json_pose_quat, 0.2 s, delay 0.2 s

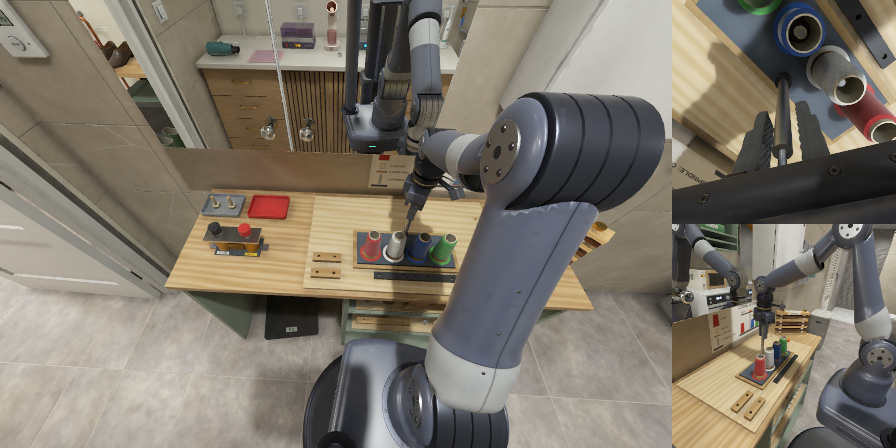R 510 60 163, 0 0 -100, -96 28 0, 24. Base. Camera 13 171 718, 58 14 -80, 23 -97 0
{"arm": {"position": [0.510, 0.060, 0.163], "rotation": [0.001, 0.599, -0.800, 0.000], "gripper": 0.024}, "base": [0.000, 0.000, 0.000]}

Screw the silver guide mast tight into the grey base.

{"arm": {"rotation": [-0.004, 0.885, -0.466, -0.001]}}
